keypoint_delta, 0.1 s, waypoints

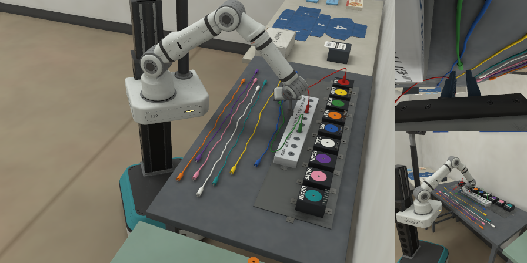R 371 948 1546, -4 68 73, -100 0 -6, 18. Base. Camera 994, 0 59 81, 100 0 0

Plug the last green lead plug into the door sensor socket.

R496514528504500499504500501 B500500500
